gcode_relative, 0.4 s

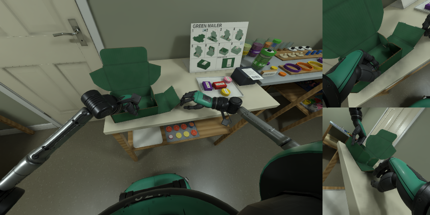R 461 -214 32, 34 57 -75, 39 64 66, 14, tips 15 33 124, 21 62 126, 4 62 125, -13 62 122, -28 64 109. L 441 35 58, -6 -26 -96, -99 15 2, 0, tips 15 -40 124, 22 -54 123, 3 -50 124, -12 -49 120, -28 -51 109. Base. Head -11 45. Camera 137 -15 477, 59 -14 -79, -19 -98 3

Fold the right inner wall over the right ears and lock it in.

T1 G91 G1 X0.9 Y1.1 Z1.0 A0.0 B0.0 C0.0 S15.7
T1 M100 (middle) -0.2 -1.0 0.4
T2 G91 G1 X-3.7 Y0.6 Z-7.8 A-0.2 B-3.0 C-0.6 S0.6
